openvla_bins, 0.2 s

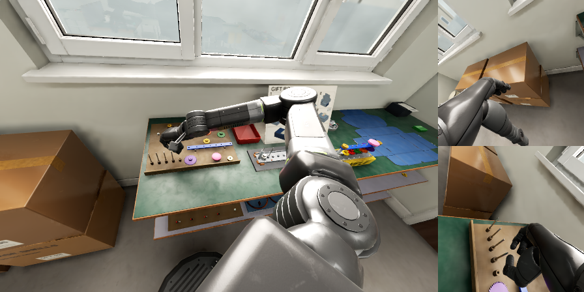R -200 19 622, -17 64 75, -88 -44 18, 4, tips 17 33 106, 18 61 108, 6 44 74, -10 40 66, -22 40 59. L -477 169 206, -10 68 73, 71 56 -43, 96, tips 15 12 123, 21 -106 124, 4 -106 125, -13 -107 122, -28 -104 102. Base. Head -46 41. Camera 561, 10 -68 -73

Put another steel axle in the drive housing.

126 134 133 128 127 129 11 128 128 128 128 128 128 128 128 128 128 128 128 128 128 128 128 128 128 128 128 128 255 128 128 128 128 128 128 128 128 128 128 128 128 128 128 128 128 128 128 128 128
